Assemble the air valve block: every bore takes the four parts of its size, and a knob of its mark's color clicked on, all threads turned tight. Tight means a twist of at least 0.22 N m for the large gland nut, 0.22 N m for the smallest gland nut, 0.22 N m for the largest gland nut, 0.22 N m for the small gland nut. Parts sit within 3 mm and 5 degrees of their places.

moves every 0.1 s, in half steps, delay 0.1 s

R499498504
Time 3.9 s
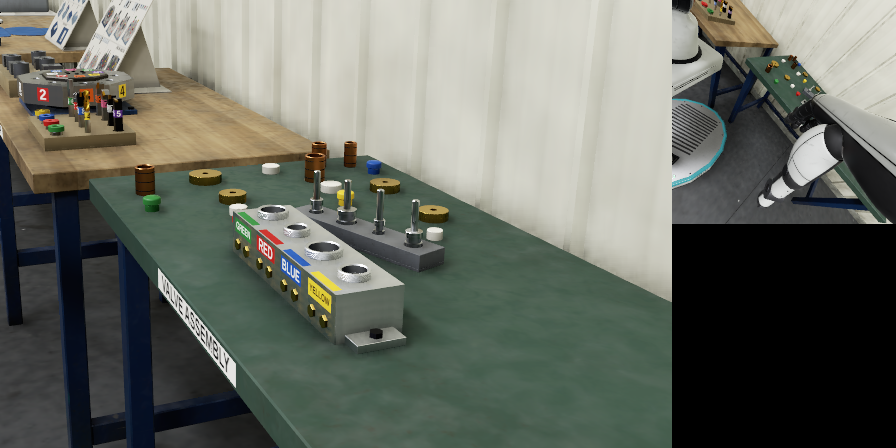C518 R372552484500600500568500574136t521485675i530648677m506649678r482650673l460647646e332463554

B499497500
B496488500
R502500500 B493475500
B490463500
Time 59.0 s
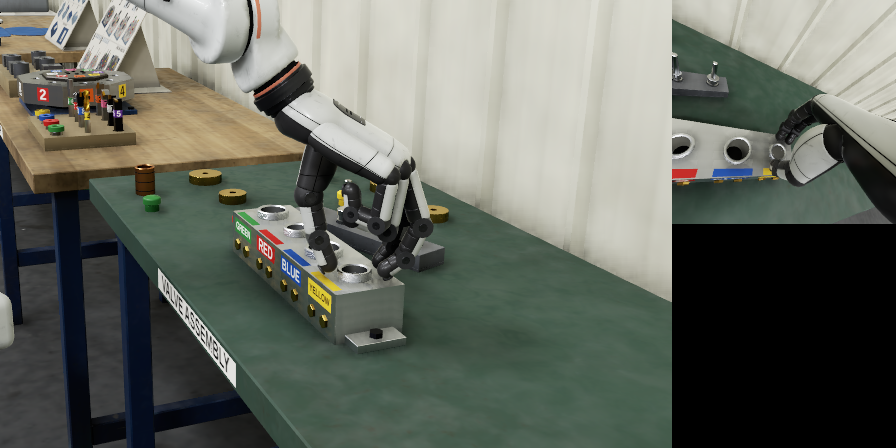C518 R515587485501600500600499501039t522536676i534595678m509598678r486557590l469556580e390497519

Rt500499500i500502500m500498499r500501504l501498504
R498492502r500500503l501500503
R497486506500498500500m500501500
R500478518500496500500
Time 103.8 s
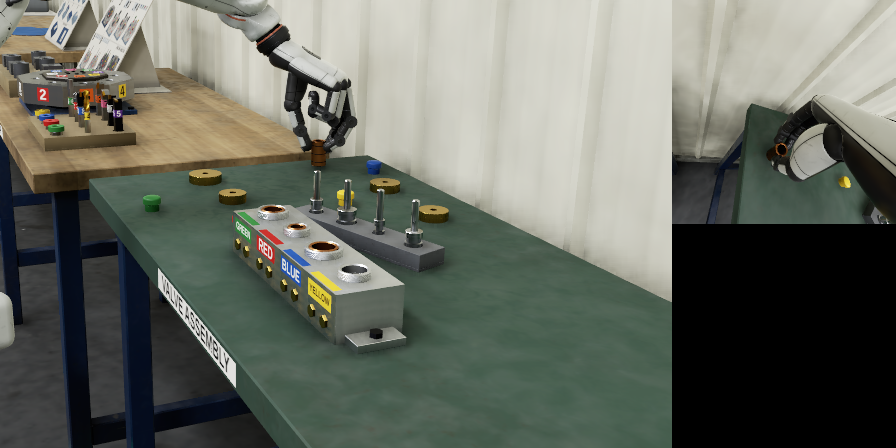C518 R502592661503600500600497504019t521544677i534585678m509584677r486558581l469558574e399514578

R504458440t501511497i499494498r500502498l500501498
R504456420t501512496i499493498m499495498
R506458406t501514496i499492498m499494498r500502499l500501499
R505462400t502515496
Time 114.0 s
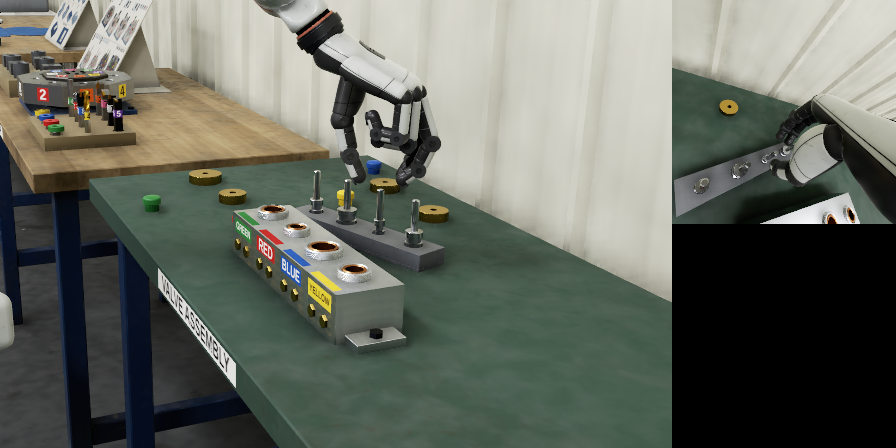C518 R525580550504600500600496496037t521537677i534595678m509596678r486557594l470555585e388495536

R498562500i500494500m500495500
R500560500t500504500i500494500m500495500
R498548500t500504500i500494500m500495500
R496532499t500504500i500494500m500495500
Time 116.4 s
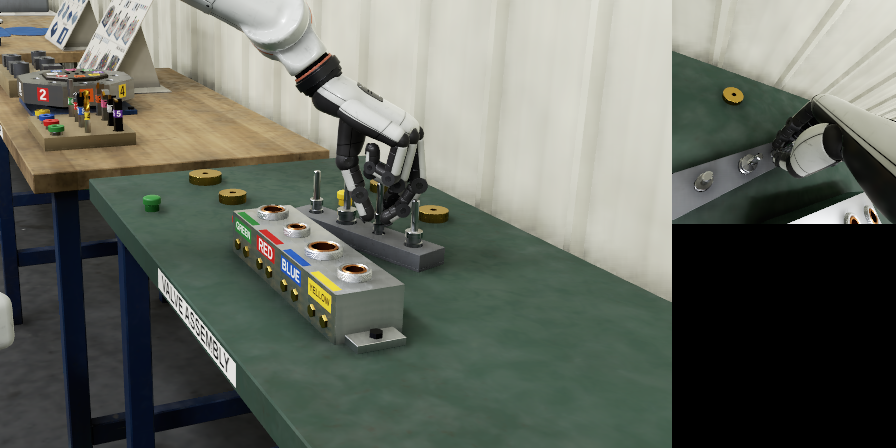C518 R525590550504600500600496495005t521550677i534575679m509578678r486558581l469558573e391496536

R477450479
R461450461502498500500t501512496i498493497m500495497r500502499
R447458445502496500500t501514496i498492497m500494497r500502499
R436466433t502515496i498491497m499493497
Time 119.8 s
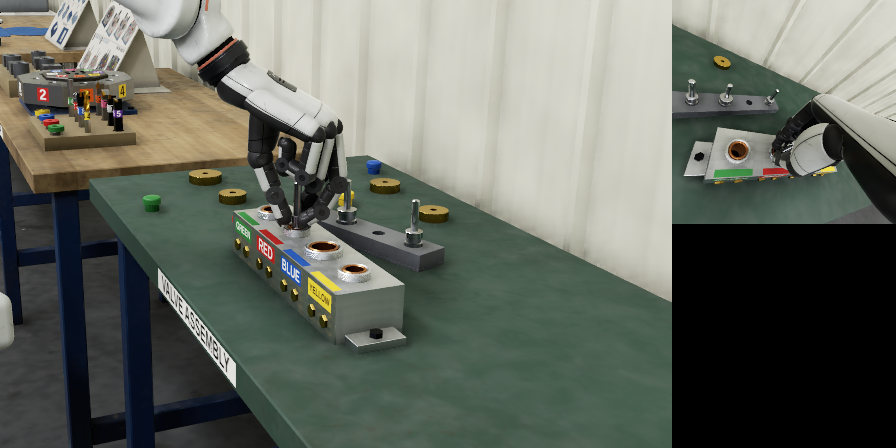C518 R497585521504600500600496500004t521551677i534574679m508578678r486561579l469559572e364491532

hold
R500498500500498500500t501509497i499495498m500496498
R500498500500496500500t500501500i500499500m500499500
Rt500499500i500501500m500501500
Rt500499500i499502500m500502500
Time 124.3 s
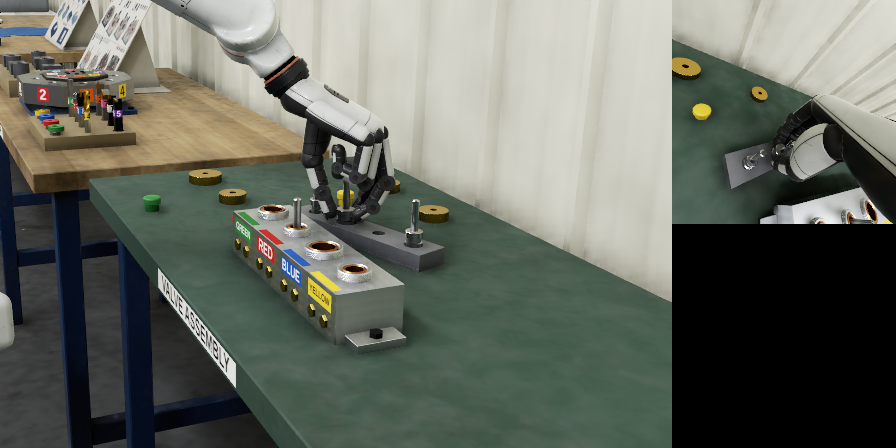C518 R514595562504600500600496498019t522544677i534583678m509584679r486558583l470558575e384494538

R498486500r499501497
R498470500t501515496r500502498l500501499
R498456498t501517495i498492497m500491496l500501499
R497438490r500502499
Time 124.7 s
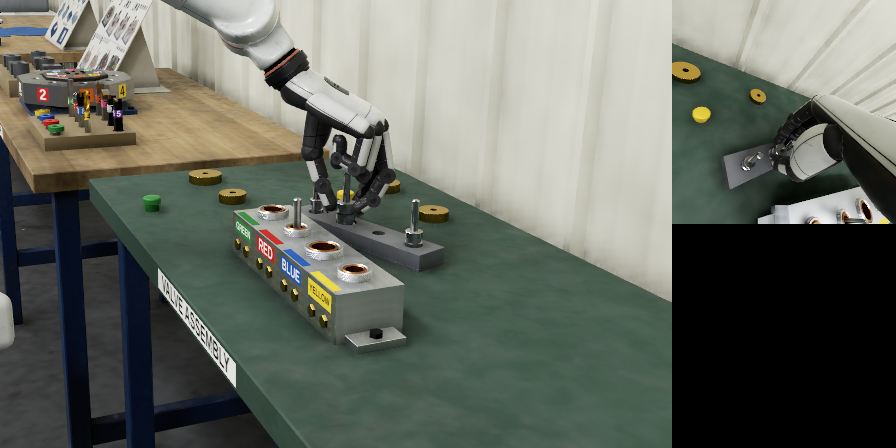C518 R514590562504600500600496498018t522544677i534583678m509584679r486560580l469559572e382494537

R495430475
R492434451
R489446428500498500500
R487460410
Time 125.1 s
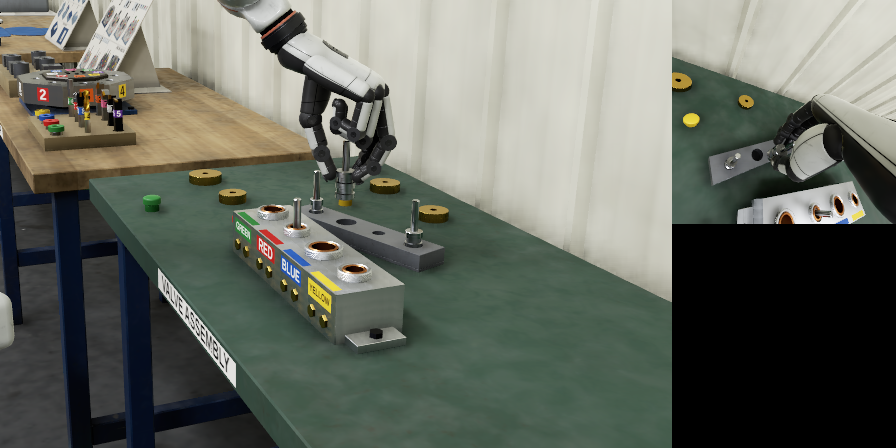C518 R512576550504600500600496499018t522544677i534583678m509584679r486561579l469559572e376492535

R487470401
R485482399
R485488401500500500500
R485494401500498500500
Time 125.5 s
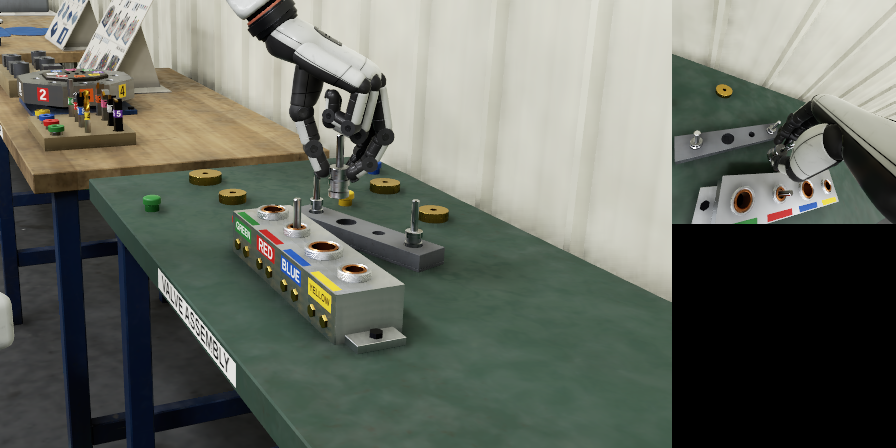C518 R510573531504600501600496499018t522544677i534583678m509584679r486561579l469559572e372491532

R487500401
R487504412
R488508422
R490510438
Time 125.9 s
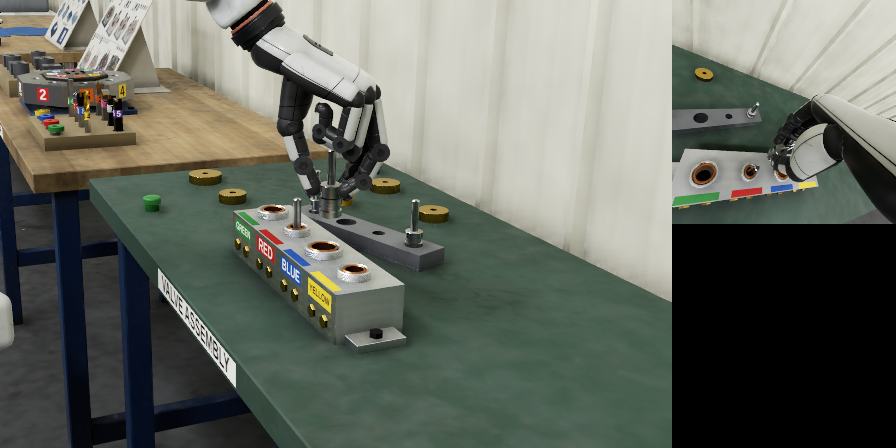C518 R507574511504600501600496500018t522544677i534583678m509584679r486561579l469559572e373492529

R492512453
R496510471
R498508486
R497506494
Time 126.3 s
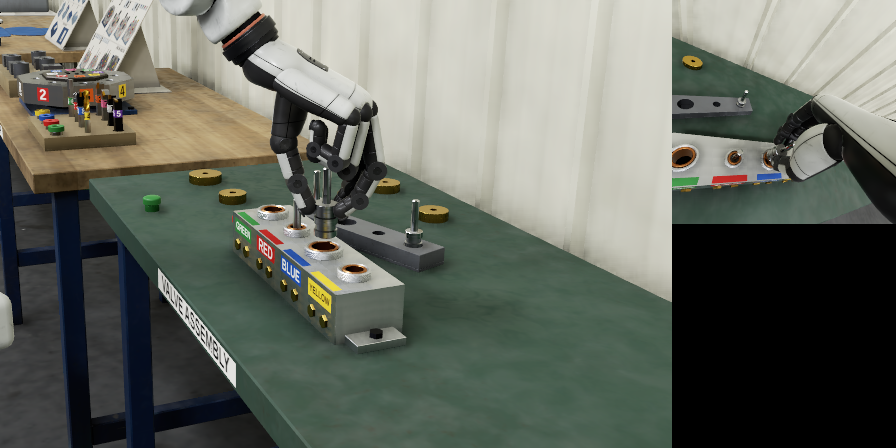C518 R507576504504600501600496500018t522544677i534583678m509584679r486561579l469559572e374492528

hold
hold
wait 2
R500498502
R499498504
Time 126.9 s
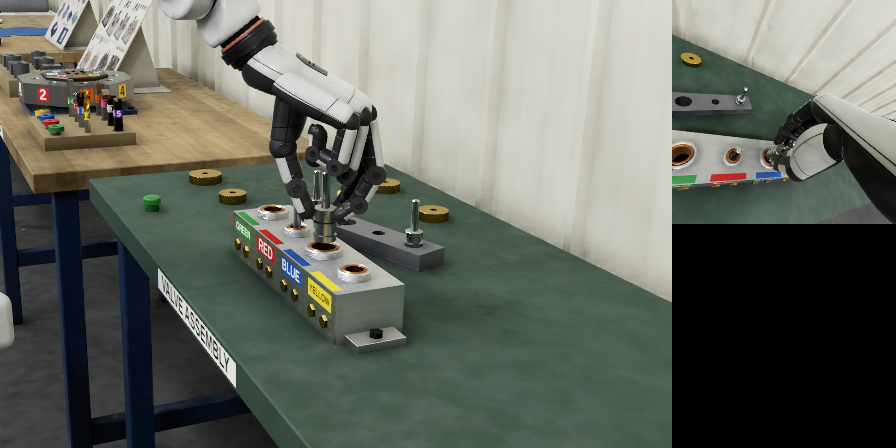C518 R506577503504600500600496500018t522544677i534583678m509584679r486561579l469559572e374492528

hold
R498498502
hold
R498498500
hold
R498500500
R498502500
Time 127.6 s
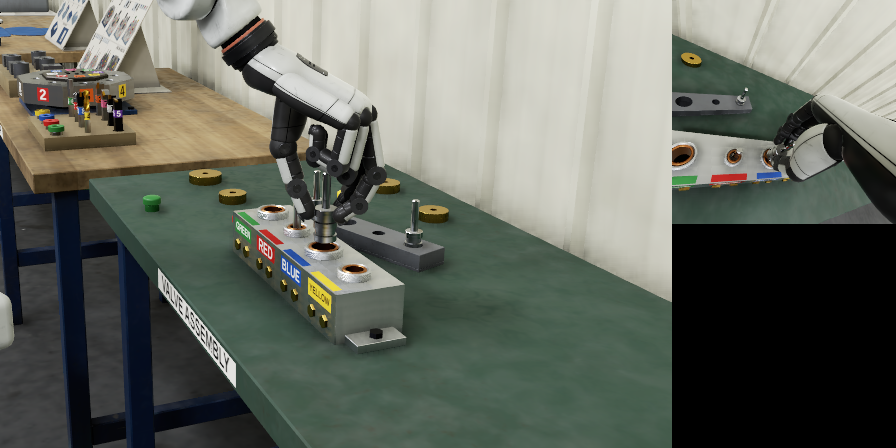C518 R507577504504600500600496500018t522544677i534583678m509584679r486561579l469559572e374492528

R498506500
R498508500
R498510502
R498508502
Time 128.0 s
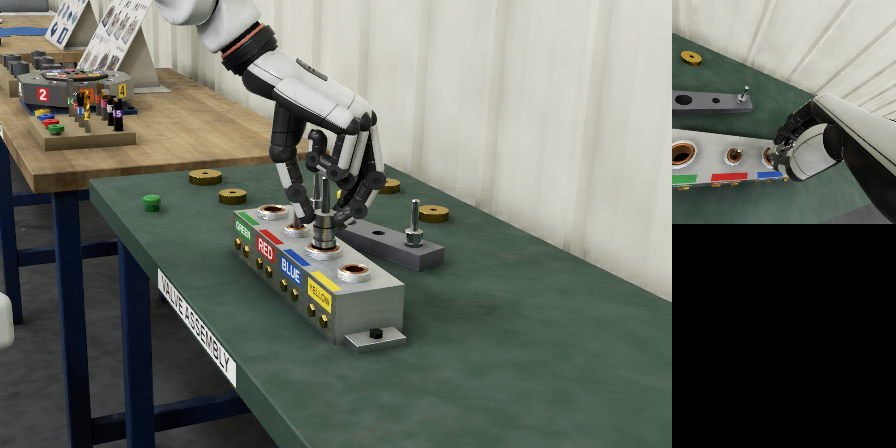C518 R506579503504600500600496500018t522544677i534583678m509584679r486561579l469559572e375492528

R498508502
R500508502
R500510502
R498510500
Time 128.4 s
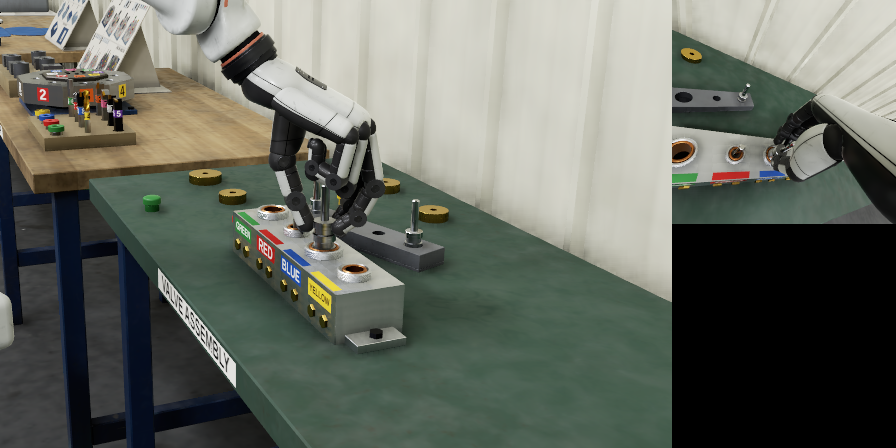C518 R506582503504600500600496500018t521544677i534583678m509584679r486561579l469559572e375492527

R498508500
R498508502
R498508502
hold
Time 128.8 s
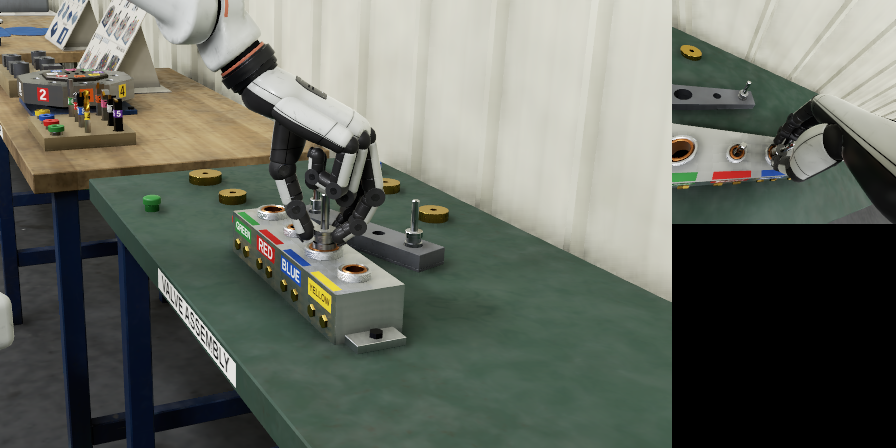C518 R506585503504600500600496500018t521544677i534583678m509584679r486561579l469559572e376492527

hold
hold
R500498502500498500500t501508498i499496499m500495498
R500498502500496500500t499500500i500499500m500499500
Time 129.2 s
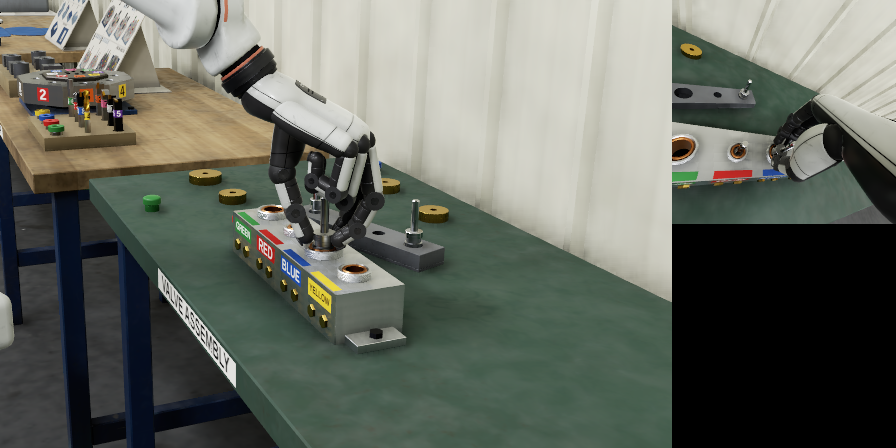C518 R506585504504600500600496500019t521544677i534583678m509584679r486561579l469559572e376492527

Rt500499500i500501500m500501500
Rt500499500i500502500m500502500
R500492502t500499500i500503500m500502500
R503488506t500496500i500507500m500507500r500499502l500499502
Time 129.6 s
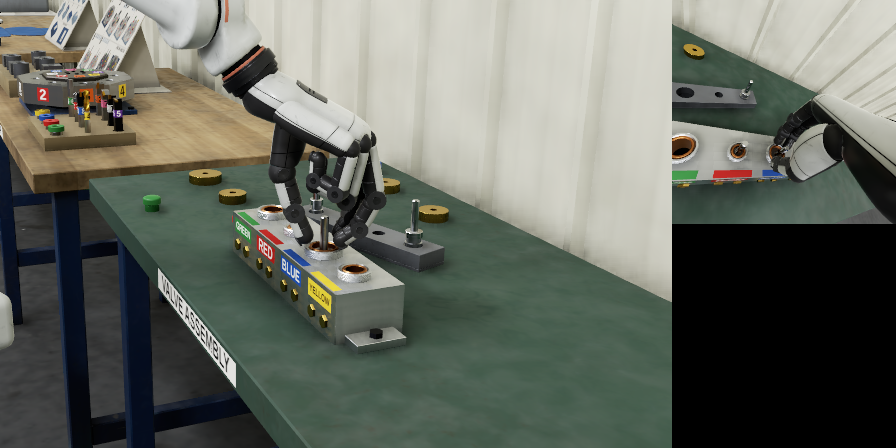C518 R507584504504600500600496502023t521542677i534585678m509586679r486561579l469559572e376492527

R514482520t500491500i500512500m500511499r500496505l501496504
R528476536t500489500i500514500m500513499r500498508l500499506
R544474552500502500500t500494500r500499505l501499504
R556476568i500504500r500500503l500501505
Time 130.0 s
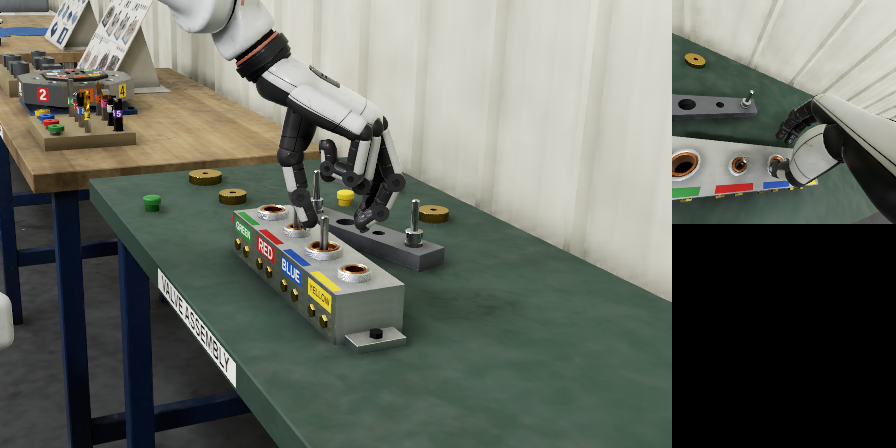C518 R512580511504600500600496501048t521531677i534600678m509600678r486558587l469557578e379493528

R564480579500502500500r500500503
R568482581t500501500r500500503l500500502
R563490577500502498500r500500503l501500502
R558494570500502498500r500500503
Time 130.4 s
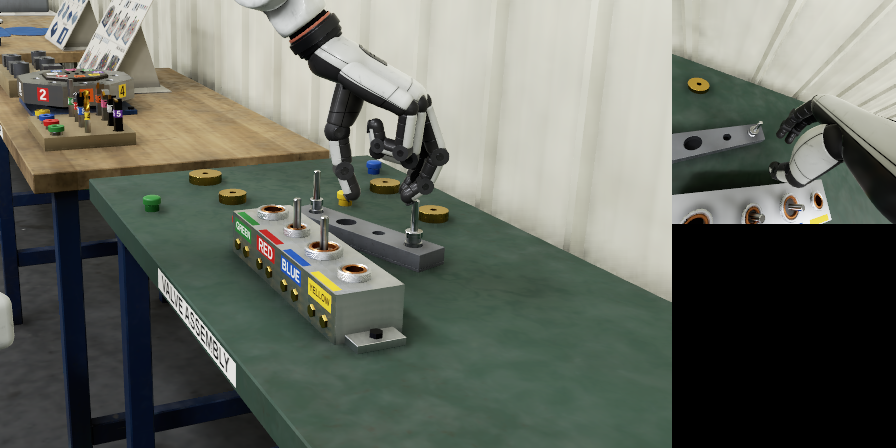C518 R527576528503600500600497499048t521532677i534601678m509601678r486558590l469557582e390496530

R547500560500502498500r500500503l501500502
R536504547l500499501
R522508529l500499501
R510508513r500500501
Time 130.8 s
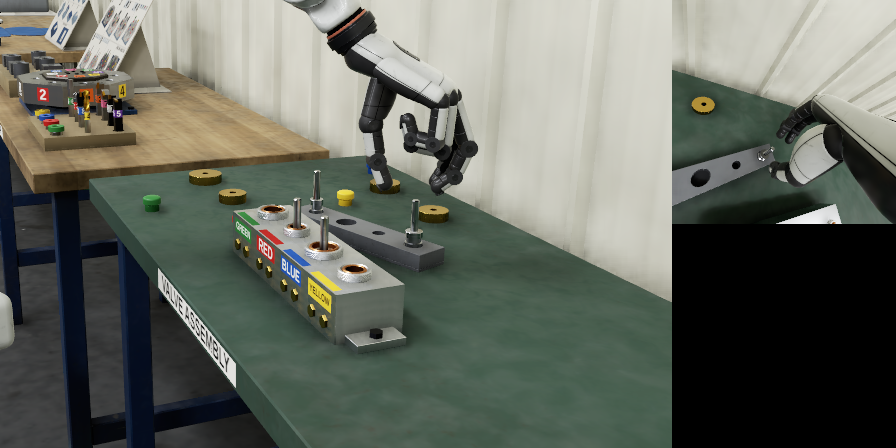C518 R535577538503600500600497499048t521532677i534601678m509601678r486557593l469556584e398499533

R503506506l501499501
R500502502
hold
hold
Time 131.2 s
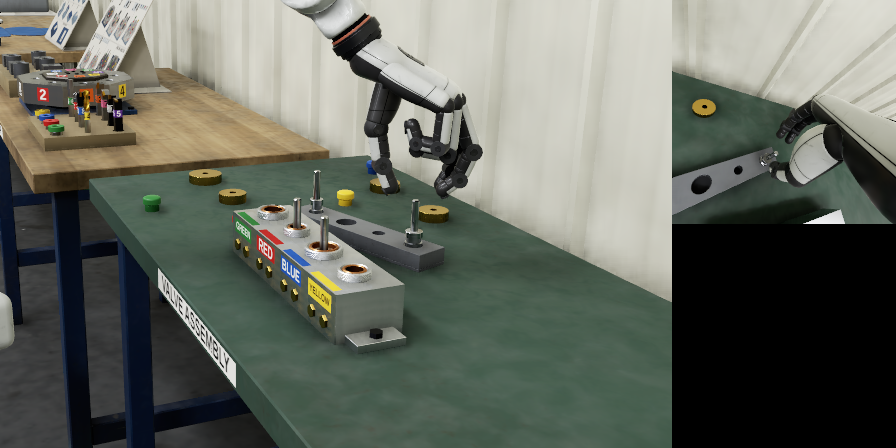C518 R536579539503600500600497499048t521532677i534601678m509601678r486557594l470555585e398500533

hold
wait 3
R496498498
hold
hold
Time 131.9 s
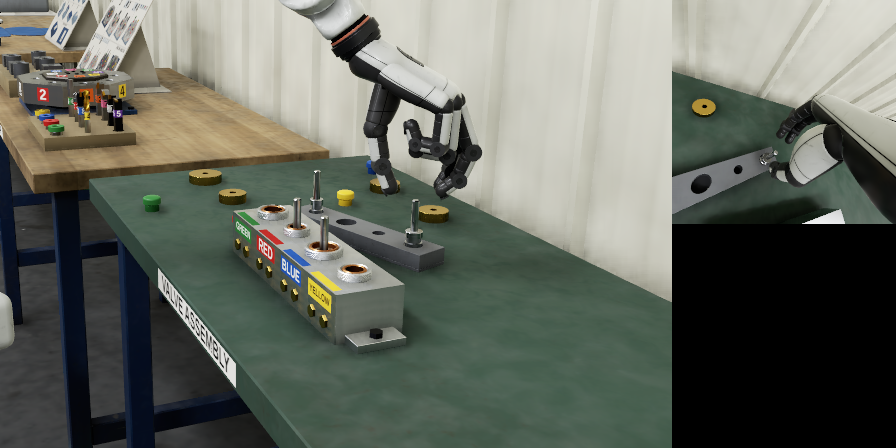C518 R536579539504600500600496499048t521532677i534601678m509601678r486557594l470555585e398499533

hold
R498520500t500506500i500494500m500495500
R498546500
R498562500t500506500i500494500m500495500
R498562500t500505500i500494500m500495500
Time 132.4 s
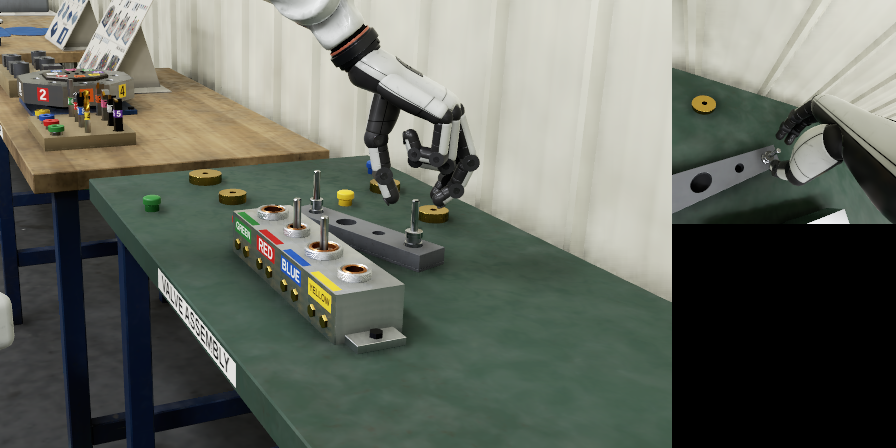C518 R536585539504600500600496499037t521537677i534595678m509597678r486557594l470555585e400500533

R498548502t500505500i500494500m500495500
R498530502t500505500i500494500m500495500
R498510500t500505500i500494500m500495500
Rt500505500i500494500m500495500
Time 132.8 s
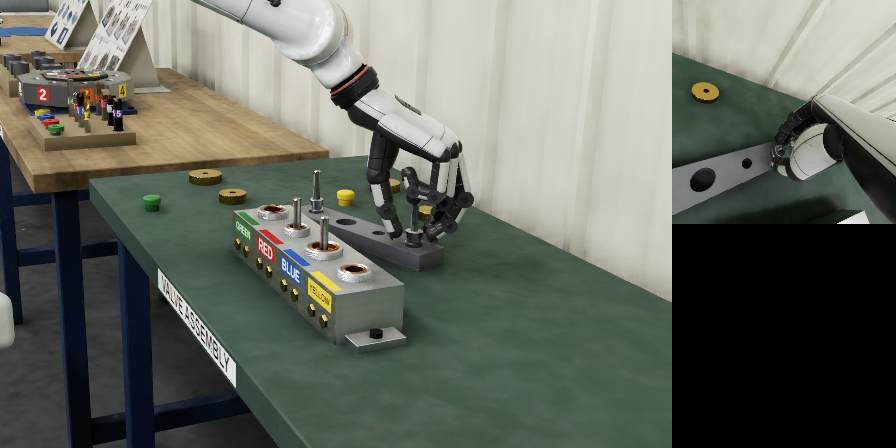C518 R536595539503600500600497499023t521544677i534587678m509590678r486557594l470555585e402501533

Rt500506500i500493500m500494500
Rt500501500i500498500m500494500
Rt500500499i499499499m500494500
Rt500506498i499495498m500499499
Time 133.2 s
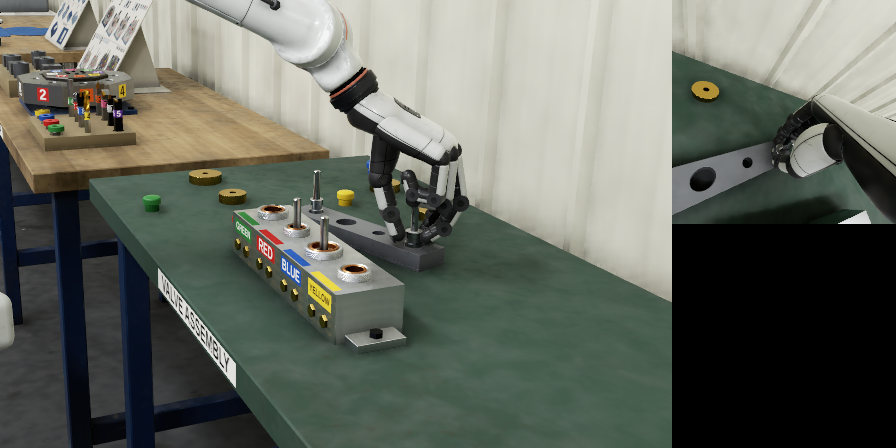C518 R536595539504600500600496499017t521545678i534584679m509584679r486557594l470555585e401501533

Rt501513497i499492498m500498498r500500497l500500498
Rt501516496i499492498m499497498r500500496l501500496
Rm499495498r500500496l501501496
Rr500500496l501501496
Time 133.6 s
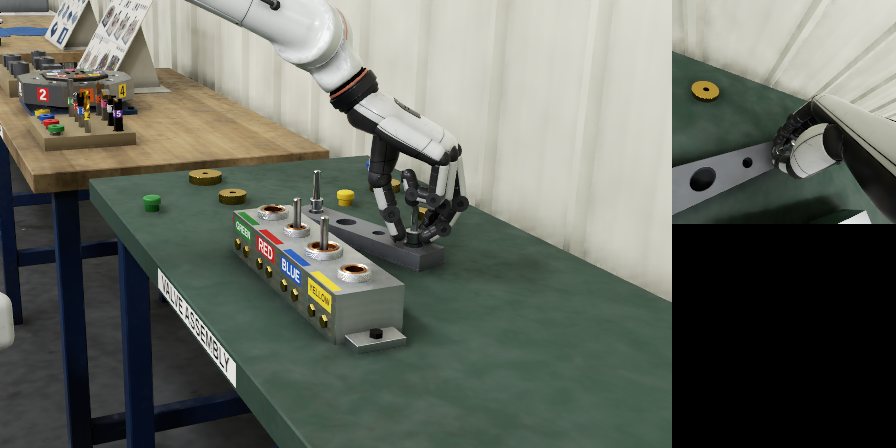C518 R536595539504600500600496499015t521547677i534583679m509584678r486557591l470556582e401501533

Ri498492498r500500496l501501496
Rr500500496
Rr499501496l500501497
Ri498491497r499501496l500501497
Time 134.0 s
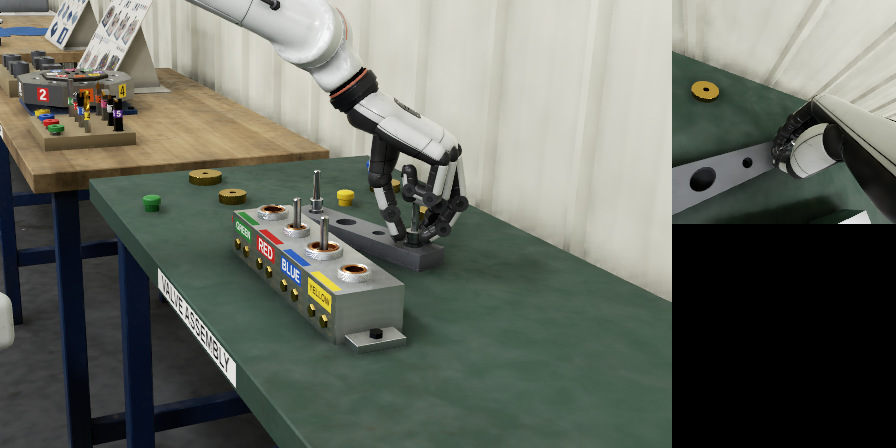C518 R536595539504600500600496499015t520547677i534583679m508584678r486557585l470557577e401501533

Rt503514496r500501496l500501497
R498494500t503515496r500501497l500501497
R498488500m500495498r500502498
R498474500r499502498l500501499
